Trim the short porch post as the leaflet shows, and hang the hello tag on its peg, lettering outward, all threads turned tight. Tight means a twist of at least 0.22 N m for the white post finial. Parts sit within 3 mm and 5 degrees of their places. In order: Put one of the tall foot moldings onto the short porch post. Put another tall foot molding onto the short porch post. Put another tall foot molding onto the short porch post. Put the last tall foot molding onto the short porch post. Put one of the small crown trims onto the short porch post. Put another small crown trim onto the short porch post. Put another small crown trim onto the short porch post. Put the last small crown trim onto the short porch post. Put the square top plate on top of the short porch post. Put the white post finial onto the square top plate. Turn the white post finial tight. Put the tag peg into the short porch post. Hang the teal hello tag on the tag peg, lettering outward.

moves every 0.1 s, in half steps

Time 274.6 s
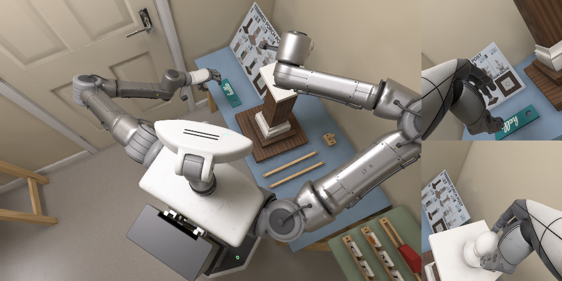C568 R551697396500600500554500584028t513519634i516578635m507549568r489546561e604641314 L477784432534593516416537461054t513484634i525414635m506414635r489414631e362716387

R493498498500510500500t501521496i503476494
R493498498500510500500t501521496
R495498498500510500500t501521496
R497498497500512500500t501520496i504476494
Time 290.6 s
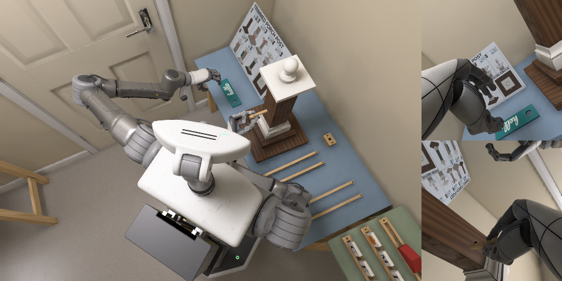C568 R522747376588475541456493590000t517538634i518561635m507549568r489546561e563783296 L477784432534593516416537461054t513484634i525414635m506414635r489414631e362716388

R477456560492516479500e449486570
R506472547494510489500
R526488529
R529496515499500498500
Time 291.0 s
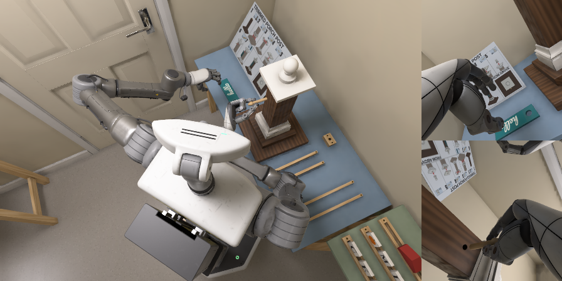C568 R523742385588469536463500593000t517538634i518561635m507549568r489546561e557780306 L477784432534593516416537461054t513484634i525414635m506414635r489414631e362716388

R518498504
R506498500500498500500
hold
hold
hold
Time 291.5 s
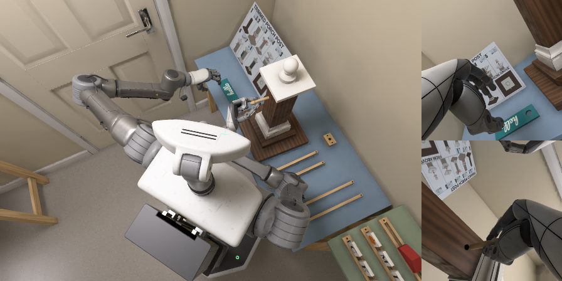C568 R524742385588469536462500592000t517538634i518561635m507549568r489546561e559780306 L477784432534593516416537461054t513484634i525414635m506414635r489414631e362716387

hold
R502500495
hold
hold
R501498497
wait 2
R503498497
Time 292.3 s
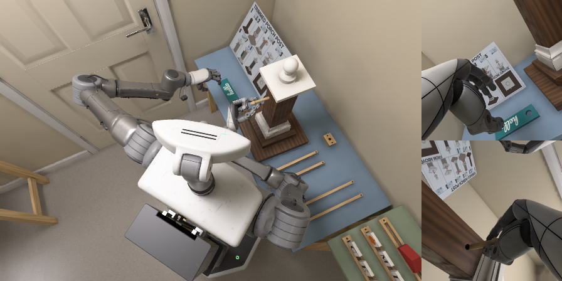C568 R525742385588469537462500592000t517538634i518561635m507549568r489546561e560780305 L477784432534593516416537461054t513484634i525414635m506414635r489414631e362716388

R504500499
R506500500501498497500
R509500501
R511500502501498497500
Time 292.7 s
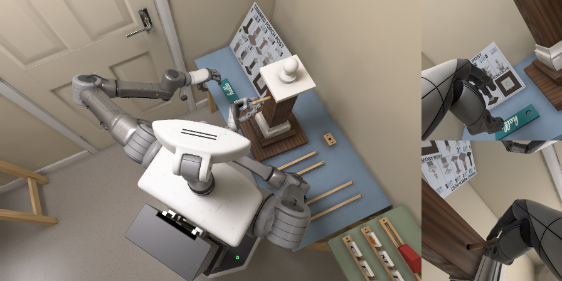C568 R526742386587468537461500592000t517538634i518561635m507549568r489546561e561779305 L477784432534593516416537461054t513484634i525414635m506414635r489414631e362716388

R511500502
R511500502
R511498502
R511498500
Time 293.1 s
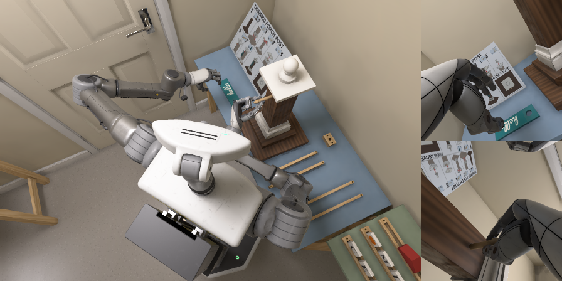C568 R528742387587467537461500592000t517538634i518561635m507549568r489546561e564779305 L477784432534593516416537461054t513484634i525414635m506414635r489414631e362716388

R511498500
R511498502
R511498502
R511500502
